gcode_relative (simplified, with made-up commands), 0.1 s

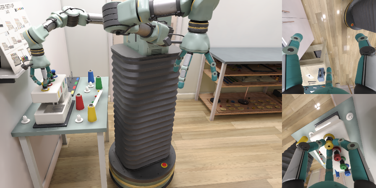R 610 -7 254, 0 0 -100, 21 -98 0, 22, tips 0 -19 146, 17 9 146, -15 10 147. L 163 587 443, 0 0 -100, 0 -100 0, 142, tips 0 82 147, 71 -41 147, -71 -41 147. Base. Camera 615 1070 698, -42 -78 -46, -89 46 3

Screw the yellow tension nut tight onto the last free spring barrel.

T1 G91 G1 X0.0 Y0.4 Z-0.1 A0.0 B0.0 C11.6 S26.2
T1 M100 (thumb) 0.0 -1.2 0.1
